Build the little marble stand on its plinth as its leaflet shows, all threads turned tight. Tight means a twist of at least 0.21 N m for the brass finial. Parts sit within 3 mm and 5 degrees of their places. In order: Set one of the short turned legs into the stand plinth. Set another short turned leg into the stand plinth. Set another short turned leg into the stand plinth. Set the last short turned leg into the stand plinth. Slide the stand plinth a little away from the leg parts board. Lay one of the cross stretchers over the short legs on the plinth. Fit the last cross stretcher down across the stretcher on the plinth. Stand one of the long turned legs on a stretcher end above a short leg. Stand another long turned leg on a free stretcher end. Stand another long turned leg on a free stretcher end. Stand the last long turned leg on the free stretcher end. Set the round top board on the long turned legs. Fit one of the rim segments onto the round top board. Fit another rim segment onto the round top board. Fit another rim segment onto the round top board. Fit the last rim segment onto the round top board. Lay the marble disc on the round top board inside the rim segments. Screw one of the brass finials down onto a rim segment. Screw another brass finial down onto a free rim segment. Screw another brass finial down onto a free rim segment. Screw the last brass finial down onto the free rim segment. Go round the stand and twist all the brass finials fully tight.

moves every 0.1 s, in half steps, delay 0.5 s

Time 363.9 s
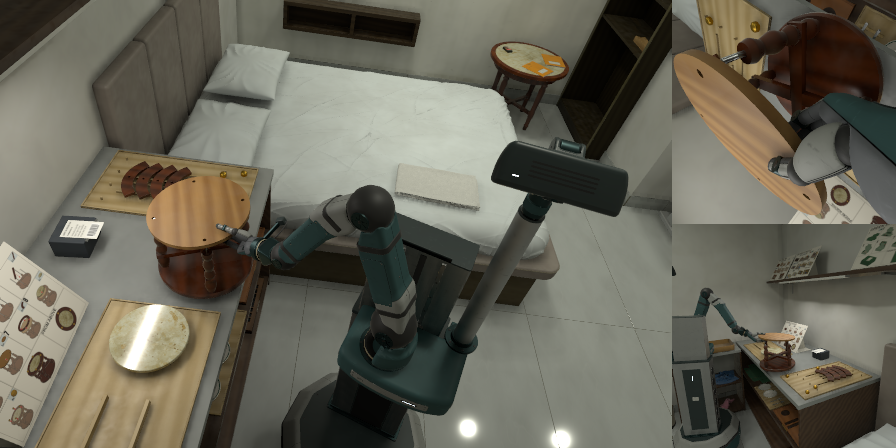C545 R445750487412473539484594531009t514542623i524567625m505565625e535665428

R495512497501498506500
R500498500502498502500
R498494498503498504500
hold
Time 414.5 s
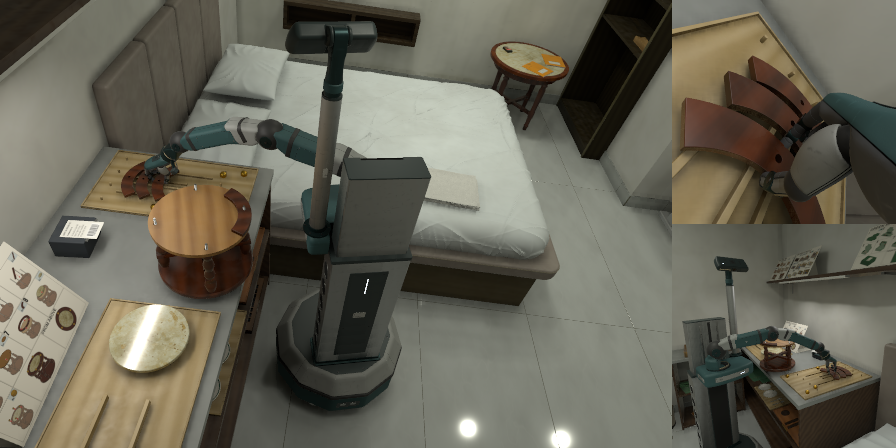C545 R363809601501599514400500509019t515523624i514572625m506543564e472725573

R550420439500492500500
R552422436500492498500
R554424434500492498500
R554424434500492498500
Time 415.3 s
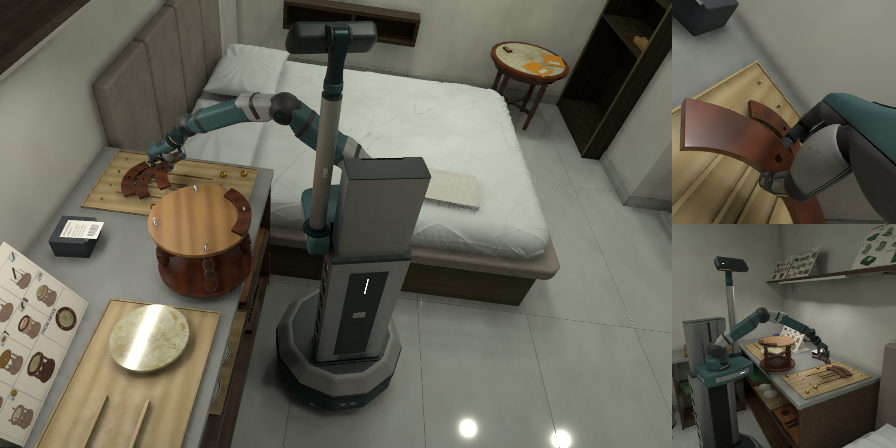C545 R378778583499599514400499501020t515523624i514572625m506544563e487690564

R553424432500490498500
R555428430500490498500
R557434428500488498500
R560446423500486498500
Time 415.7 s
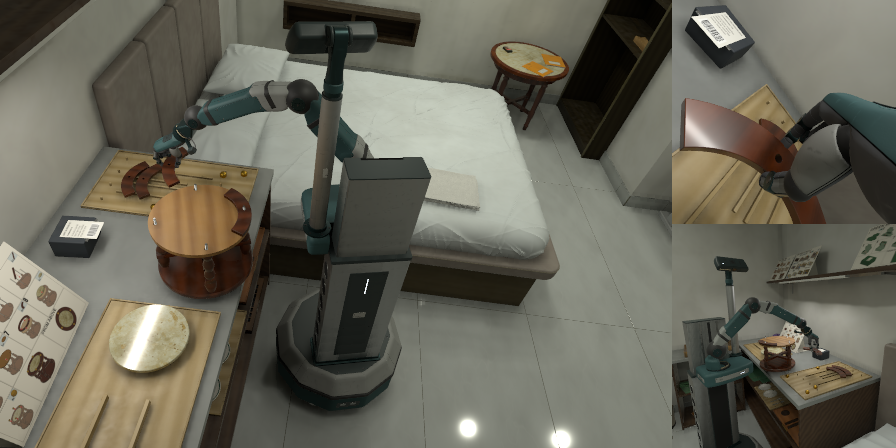C545 R387764572498599514400499496020t515523624i514572625m506544563e500677558

R564458419500486498500
R562478421500486498500
R555498428500486498500
R539520446500490498500
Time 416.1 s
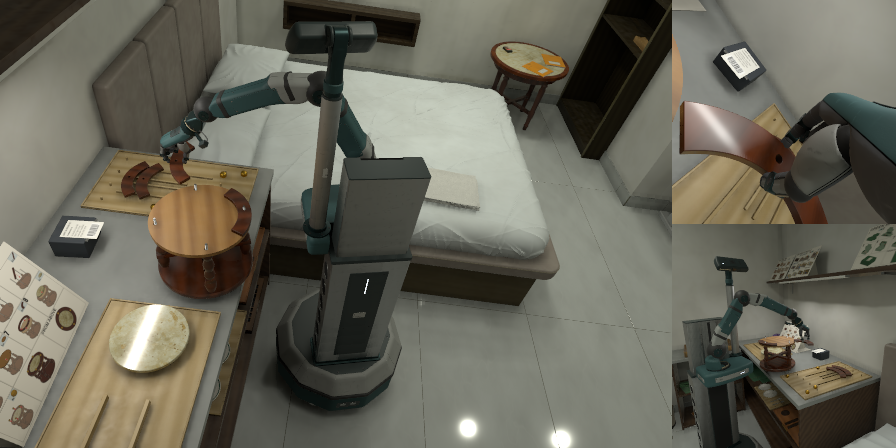C545 R399749558498599514401499488020t514523624i514572625m506544563e514668553

R525534464500494498500
R512534482
R503526492
R501514496500500500500
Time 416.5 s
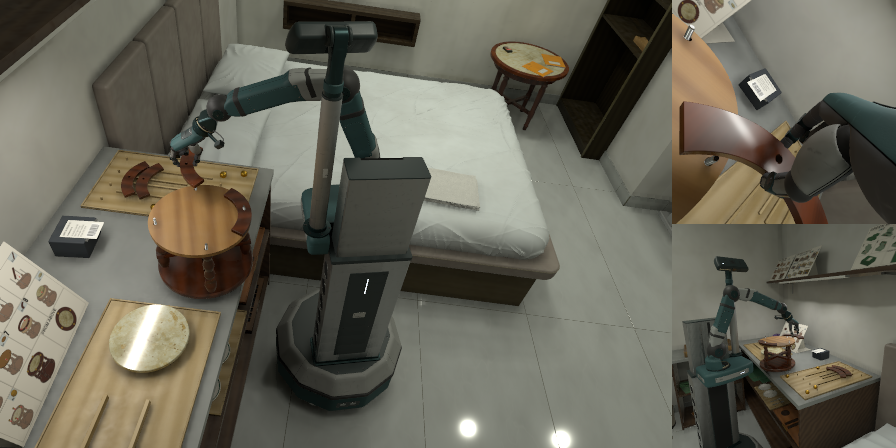C545 R412742543496599514403500478020t514523624i514572625m506544563e526663550

hold
hold
hold
R500500500
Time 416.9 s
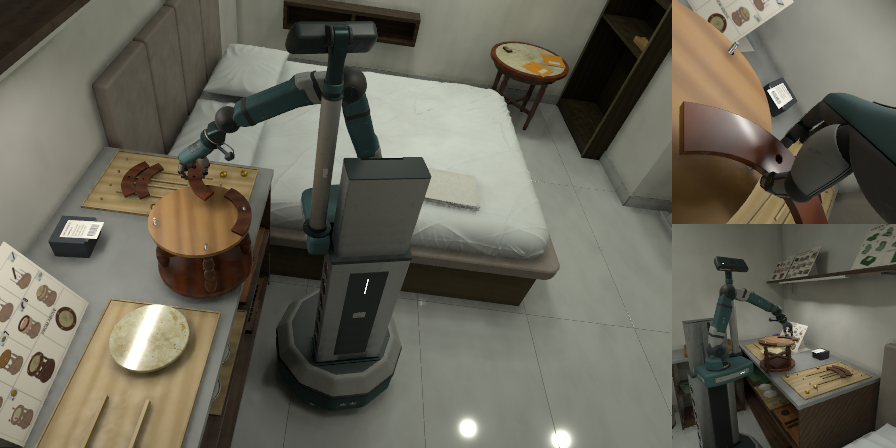C545 R416748537497599513404500474020t514523624i514572625m506544563e526663549

R500502500
R502504500
R502504500
R502504500
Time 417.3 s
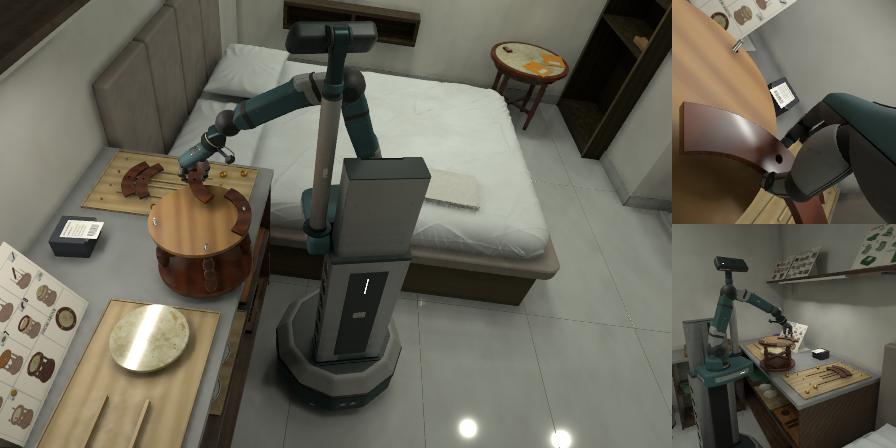C545 R416749537497599513404500474020t514523624i514572625m506544563e526663549

R500506500
R500508500
R500510500
R502510500
R502510500
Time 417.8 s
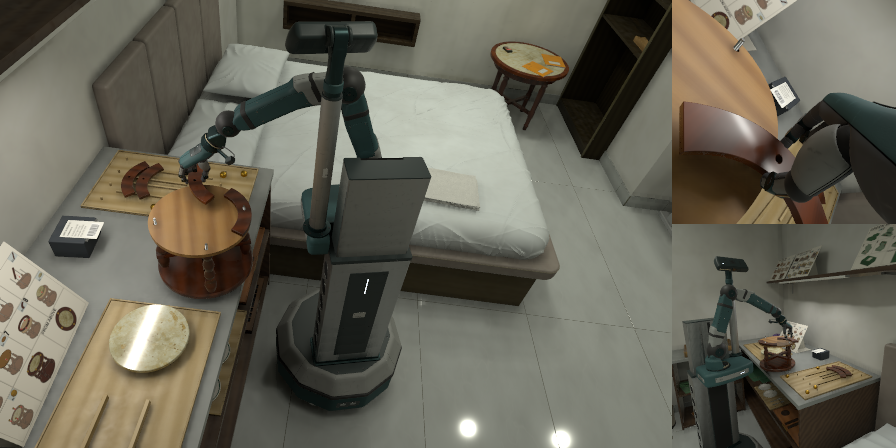C545 R416750537497599513404500474020t514523624i514572625m506544563e526663549

R500510500
R500510500
R500508500
R500508500
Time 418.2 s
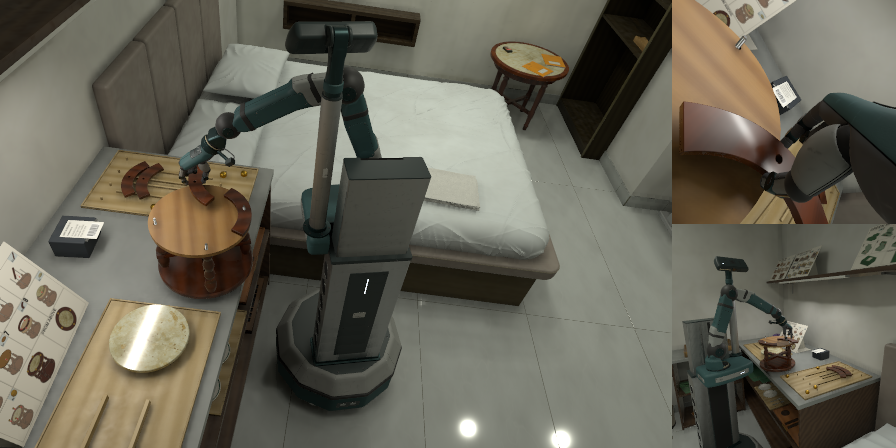C545 R416752537497599513404500474020t514523624i514572625m506544563e525663549

R500510500
R500510500
R502508500
R502506500
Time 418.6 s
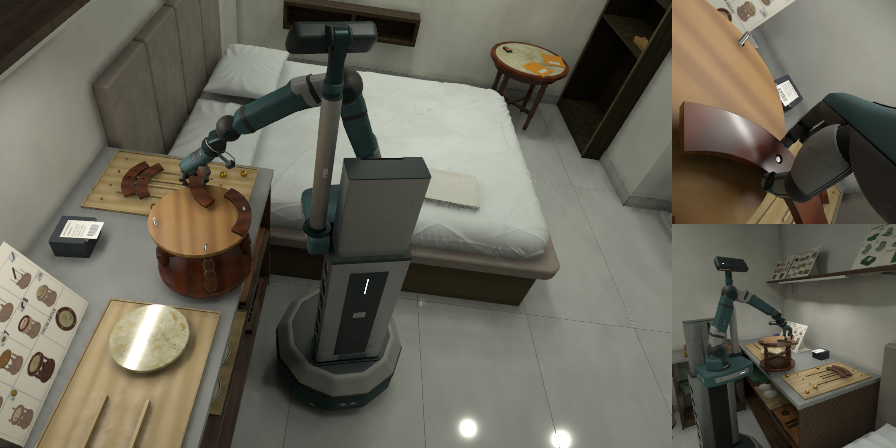C545 R416754537497599513404500474020t514523624i514572625m506544563e524663548

hold
hold
Rt502522494i504478494
Rt500508499i501492499
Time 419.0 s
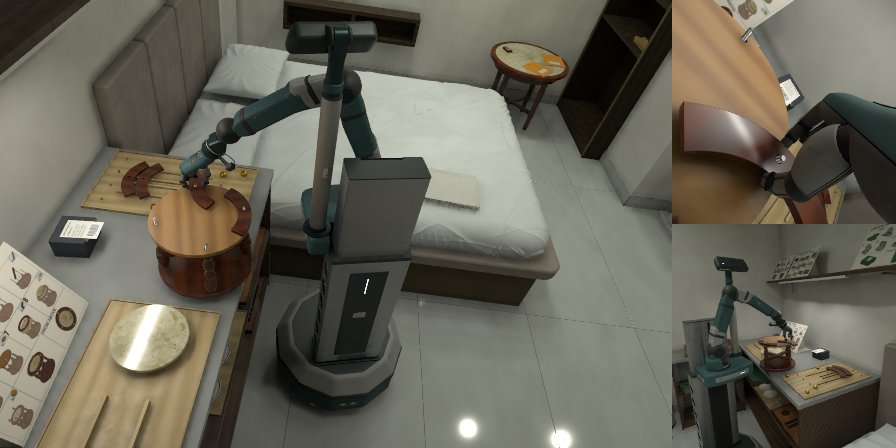C545 R416756537497599513404500474020t514523624i514572625m506544563e523664548

Rt500499500i500501500
Rt500497500i499503500
Rt500496500i499505500
Rt501491500i500508500m500499505
Rt501491500i501508500m500500506
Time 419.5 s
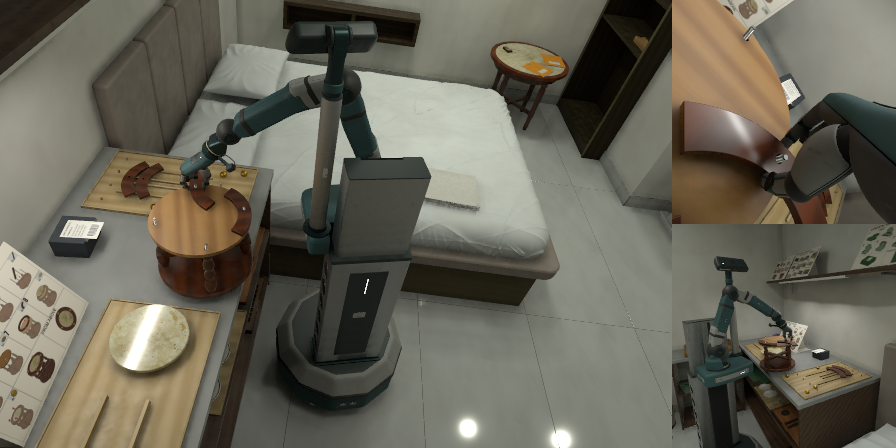C545 R416757537496599513404500474020t514523624i515572625m506544563e523664548

Rt502491500i502507500m500500506
Ri502505500m500500506
Rm500500505
Rt500503500i500499500m500500504
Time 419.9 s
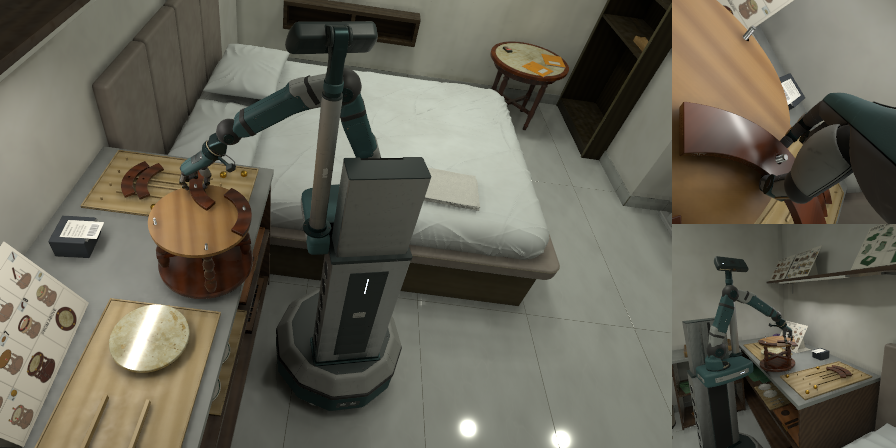C545 R416757537497599513404500473025t514520624i514576625m506544563e523664548

Rt500511499i500491500m500500501
Rt501519498i501483499m500500497
Rt502524496i502477497
R500500500t500495501i500502501m500500502
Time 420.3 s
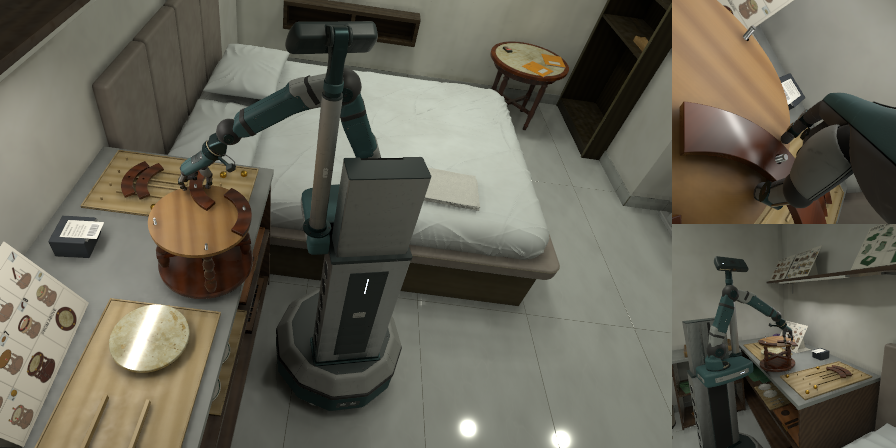C545 R416757537496599513404500474038t515511624i516584625m506544571e523664548

R500490500t499490501i499506500
R502478500500500502500t499488501i499508500m500500503
R506466497497502506500t499494500i499504500
R513462492492506515500t500499500i500501500
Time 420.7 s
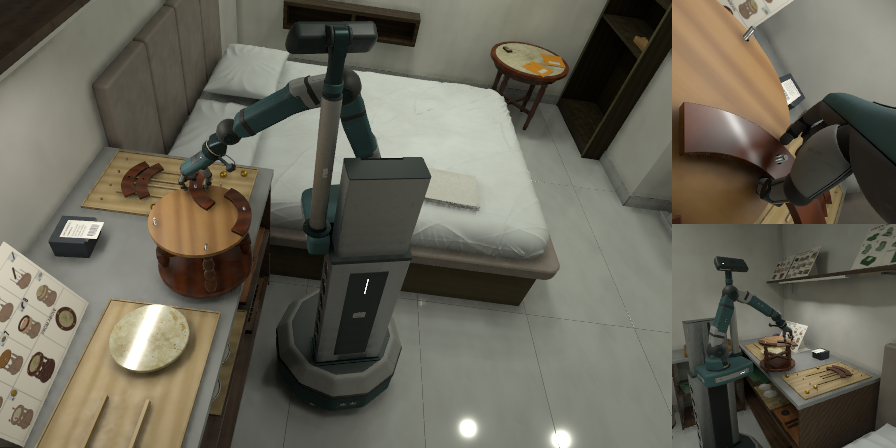C545 R416757537496599513404500474022t516522623i516574625m506544572e523664548

R520470487487508524500i500499500
R524480485484510530500
R526488482482510533500t500501500i500499500
R526494482482508531500
